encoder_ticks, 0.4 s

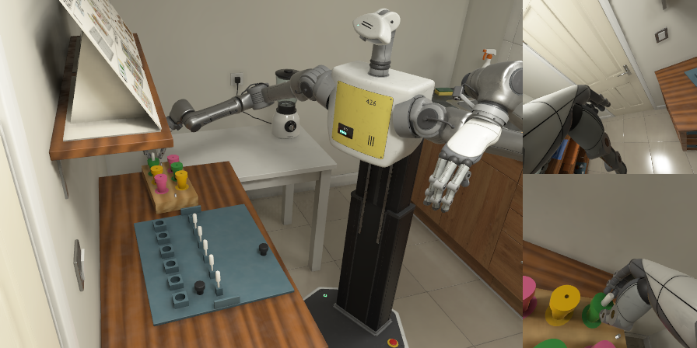R joints -17 64 9 93 39 -46 49, 459 -770 998, 15 1 -99, 74 -66 11, 29, tips 15 28 134, 25 72 135, 7 74 136, -11 44 71. L joints 29 93 12 117 91 -93 36, 510 482 1427, 0 0 -100, -100 0 0, 104, tips 9 10 133, 25 -112 135, 7 -113 135, -11 -113 131. Torso joints 880. Base. Camera 1328 794 1901, -60 -63 -49, -73 68 2
1853,2780,2156,3101,2495,1523,2601,29,15,28,134,25,72,135,7,74,136,-11,44,71,2381,3105,2185,3383,3084,989,2454,104,9,10,133,25,-112,135,7,-113,135,-11,-113,131,880,0,0,2048

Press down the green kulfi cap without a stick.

1848,2787,2163,3110,2501,1515,2603,30,14,27,134,25,73,135,7,74,135,-11,44,71,2380,3104,2185,3383,3084,989,2454,104,9,10,133,25,-112,135,7,-113,135,-11,-113,131,880,0,0,2048
